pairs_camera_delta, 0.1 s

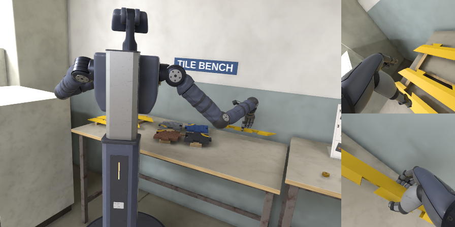R 482 96 1564, -17 95 27, 37 -20 91, 50, tips 15 14 124, 20 79 125, 4 79 126, -12 79 122, -28 74 109. L -424 -103 1685, -6 91 41, 48 39 -79, 96, tips 15 12 123, 21 -106 124, 4 -106 125, -13 -107 122, -28 -104 102. Base. Camera 530, 6 -97 -24

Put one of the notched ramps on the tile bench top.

R: position x=+13 y=+27 z=+6 rotation rx=+0.0 ry=-0.1 rz=-0.5 grip=-15 thumb thumb_x=+0 thumb_y=+23 thumb_z=-4 index index_x=+0 index_y=-12 index_z=-2 middle middle_x=+0 middle_y=-8 middle_z=-2 ring ring_x=+1 ring_y=-4 ring_z=+0 little little_x=+0 little_y=+0 little_z=+0 | L: position x=-1 y=+0 z=+0 | base forward=+0 left=+0 turn_left=+0.0
